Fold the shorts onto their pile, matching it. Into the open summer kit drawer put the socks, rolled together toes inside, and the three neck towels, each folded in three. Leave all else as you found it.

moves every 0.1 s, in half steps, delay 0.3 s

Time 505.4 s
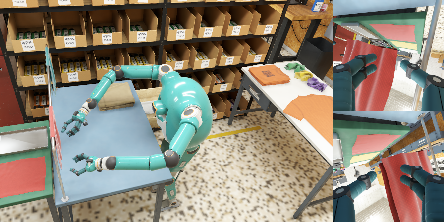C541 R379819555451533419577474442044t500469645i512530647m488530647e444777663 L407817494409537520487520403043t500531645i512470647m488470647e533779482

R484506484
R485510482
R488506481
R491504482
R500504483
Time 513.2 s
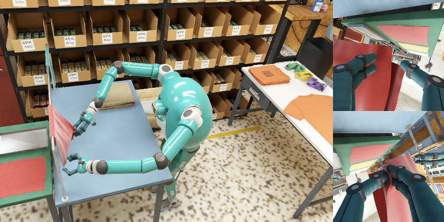C541 R393819555454540421574468441000t500492646i512504648m488502646e444769667 L394824499412534533475525406043t500531645i512470647m488470647e519796492

L483508526
L490506518
hold
hold
hold
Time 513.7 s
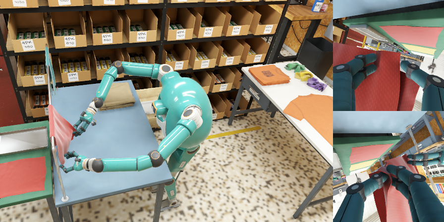C541 R393819555454540421574468441000t500492646i512504648m488502646e444769667 L389826506412534534474525407043t500531645i512470647m488470647e514798497

hold
hold
hold
Lt500496500i500504500m500505500
L503502499t500495500i500505500
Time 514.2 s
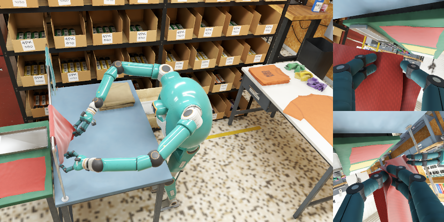C541 R393819555454540421574468441000t500492646i512504648m488502646e444769667 L389826506412534534474525407043t500531645i512470647m488470647e514798497

L504502499500498500500t500495500m500505500
L504502499t500495500i500505500m500505500
L503500499t500495500i500505500m500505500
Lt500495500i500505500m500505500
Lt500495500i500505500m500505500
Lt500495500i500505500m500505500
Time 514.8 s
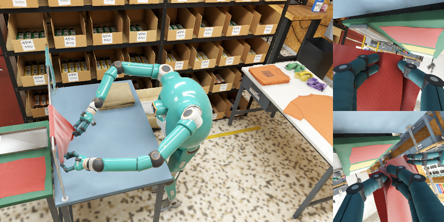C541 R393819555454540421574468441000t500492646i512504648m488502646e444769667 L390826506412534533475525406032t500525645i512476647m488476647e515798496

Lt500495500i500505500m500505500
Lt500495500i500505500m500505500
Lt500495500i500505500m500505500
Lt500495500i500505500m500505500
Lt500495500i500505500m500506500
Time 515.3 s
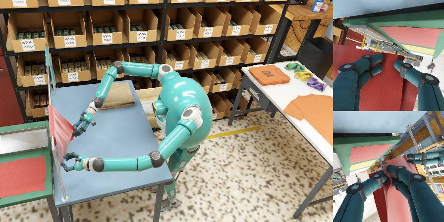C541 R393819555454540421574468441000t500492646i512504648m488502646e444769667 L390826506412534533475525406017t500517645i512483647m488483647e515798496

Lt500495500i500505500m500506500
Lt500495500i500505500m500506500
Lt500495500i500505500m500506500
Lt500495500i500505500m500506500
Lt500495500i500505500m500506500
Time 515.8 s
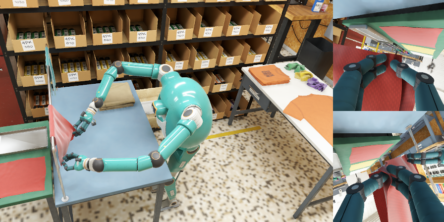C541 R393819555454540421574468441000t500492646i512504648m488502646e444769667 L390826506412534533475525406003t500510645i512490647m488490647e515798496

Lt500495500i500506500m500506500
Lt500497500i500503500m500502499
Lt500489495i500509496m500510495
Lt500479488i500517491m500518490
Lt500473482i500522487m500523487
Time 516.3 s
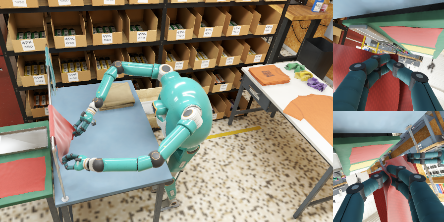C541 R393819555454540421574468441000t500492646i512504648m488502646e444769667 L390826506412534533475525406000t500505647i512496648m488496648e515798496

hold
Lt500476484i500519489
Lt500477485
hold
hold
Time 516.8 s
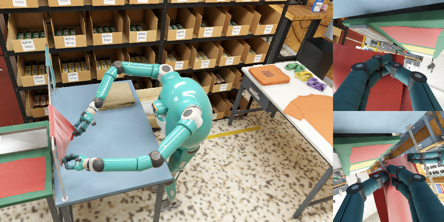C541 R393819555454540421574468441000t500492646i512504648m488502646e444769667 L390826506412534533475525406000t500501644i512499646m488500646e515798496

hold
R490502505 L505498498502504501500t500482488i500514491m500515491
R481504510499500502500 L510496495504506501500t500502497i500496498m500496498
R477504511 L512498496504506499500t500522501i500476501m500476501
R477504511499498502500 L512496496502506501500t500528502i500470501m500471501e504496495
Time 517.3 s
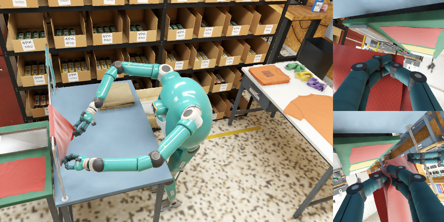C541 R392819555454540421574468441000t500492646i512505648m488502646e444769667 L391826506412534534473525407000t500500644i512499646m488500646e516798496

R477502511499498504500 L512496496502508501500i500473502m500475502e504498495
R477504511 L511496493504508501500t500519501m500483500e503502497
R477506511499500502500 L512500496504508499500e503506499
R477500511499500504500 L510492495504506501500
R477502511 L512494496504506501500
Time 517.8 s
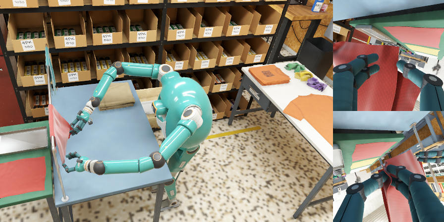C541 R386820558454539420576469442000t500492646i512505648m488502646e444771668 L394825505415532541467528410040t500528646i512470647m488472647e517799495

R479506512499500502500 L511500498502506501500i500499500m500499500
R487502506 L507498498502506501500
hold
Ri500475486 L500498500500500500500
hold
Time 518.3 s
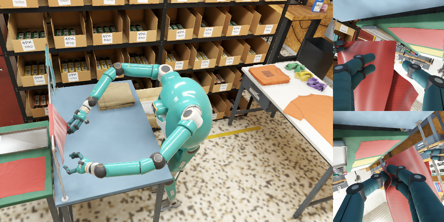C541 R380821561454537420576471442000t500492646i512505648m488502646e444773668 L397824504417530546462530412050t500534645i512467647m488467647e518800494

hold
hold
hold
hold
hold
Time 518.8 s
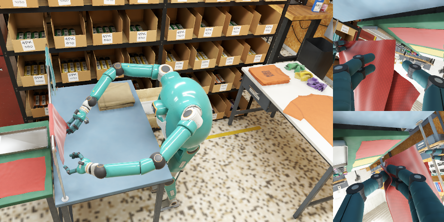C541 R380821561454537420576471442000t500492646i512505648m488502646e444773668 L397824504417530546462530412050t500534645i512467647m488467647e518800494

hold
hold
hold
hold
hold
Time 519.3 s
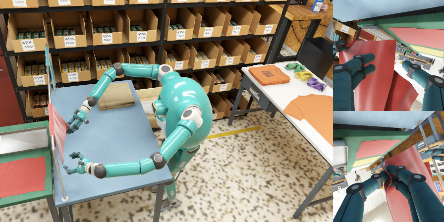C541 R380821561454537420576471442000t500492646i512505648m488502646e444773668 L397824504417530546462530412050t500534645i512467647m488467647e518800494

hold
hold
hold
hold
hold
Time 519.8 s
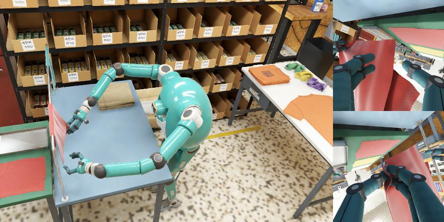C541 R380821561454537420576471442000t500492646i512505648m488502646e444773668 L397824504417530546462530412050t500534645i512467647m488467647e518800494

hold
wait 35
L490506503
L483512507498498499500
L480516510498496499500
L481514506498496499500
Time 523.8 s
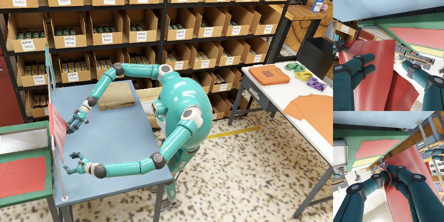C541 R380821561454537420576471442000t500492646i512505648m488502646e444773668 L397824504417530546462530412050t500534645i512467647m488467647e518800494

L481514506498496499500
L480514508498496499500
L480514508498496499500
L482512509
L485510512
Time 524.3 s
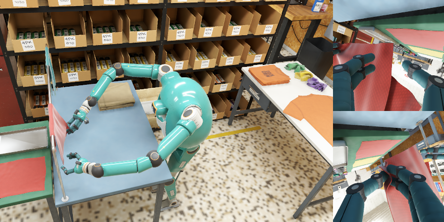C541 R380821561454537420576471442000t500492646i512505648m488502646e444773668 L391828506416531543465529411050t500534645i512467647m488467647e512801500

L488508517
L489506519
L491506520
L492506523
L493506521
